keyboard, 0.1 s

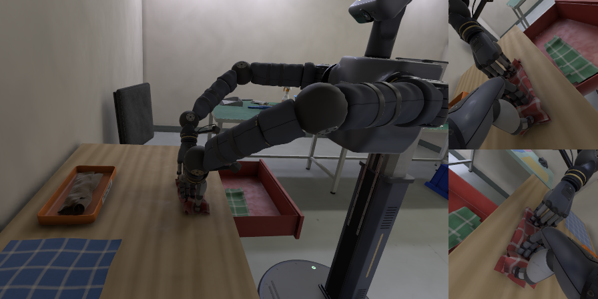R -72 461 865, 0 100 -2, 18 -2 -98, 25, tips 15 21 125, 21 60 126, 4 62 125, -12 63 121, -27 63 109. L -43 462 721, 0 100 2, 18 2 -98, 25, tips 15 -23 124, 21 -63 125, 4 -62 126, -12 -63 122, -27 -67 109. Base. Camera 1279, 3 36 93, 100 -9 0

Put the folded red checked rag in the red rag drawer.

R> s1 x11 thumb 0 1 0 index 0 -2 0 middle 0 -2 0 ring 0 -2 0 little 0 -2 0 L> w1 x9 thumb 0 -2 0 index 0 1 0 middle 0 2 0 ring 0 2 0 little 0 2 0
